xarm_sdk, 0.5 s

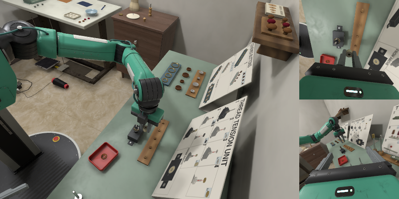R 551 -39 207, 30 95 -7, 94 -30 -17, 110. L 582 372 122, 1 0 -100, 99 14 1, 20. Camera 795 40 695, -37 59 -72, 79 60 8
right.set_servo_cartesian([551.4, -38.6, 206.7, -113.2, -79.4, 5.6])
right.set_gripper_position(850)
left.set_servo_cartesian([582.1, 371.8, 121.5, 179.5, 0.1, 98.2])
left.set_gripper_position(152)

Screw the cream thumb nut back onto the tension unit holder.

right.set_servo_cartesian([551.4, -38.3, 206.9, -113.3, -79.4, 5.7])
left.set_servo_cartesian([529.2, 377.8, 107.6, 180.1, -0.1, 120.7])
left.set_gripper_position(2)
